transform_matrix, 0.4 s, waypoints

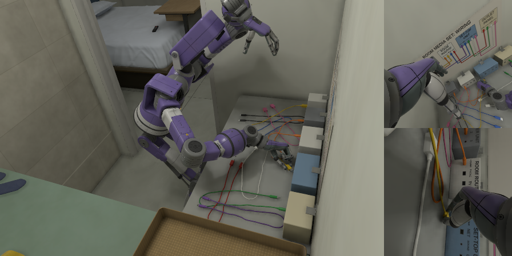R 633 -197 12, 56 -52 -64, 71 70 5, 2, tips 14 35 124, 16 60 125, 6 43 72, -10 41 64. L 482 -55 482, 0 0 -100, -100 0 0, 96, tips 15 12 123, 21 -106 124, 4 -106 125, -13 -107 122. Base. Camera 724 -1151 1015, -38 69 -62, 91 38 -15
right matrix: -0.427 0.711 0.559 0.633 0.486 0.702 -0.521 -0.197 -0.763 0.049 -0.645 0.012; gripper: 0.002; thumb: 0.014 0.035 0.124; index: 0.016 0.060 0.125; middle: 0.006 0.043 0.072; ring: -0.010 0.041 0.064
left matrix: -0.001 -1.000 -0.001 0.482 -1.000 0.001 0.001 -0.055 -0.001 0.001 -1.000 0.482; gripper: 0.096; thumb: 0.015 0.012 0.123; index: 0.021 -0.106 0.124; middle: 0.004 -0.106 0.125; ring: -0.013 -0.107 0.122
base: 0.000 0.000 0.000

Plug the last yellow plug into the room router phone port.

right matrix: -0.427 0.711 0.559 0.633 0.486 0.702 -0.521 -0.197 -0.762 0.049 -0.645 0.040; gripper: 0.000; thumb: 0.015 0.040 0.123; index: 0.016 0.056 0.124; middle: 0.006 0.043 0.067; ring: -0.010 0.041 0.060
left matrix: 0.000 -1.000 -0.001 0.482 -1.000 0.000 0.001 -0.055 -0.001 0.001 -1.000 0.482
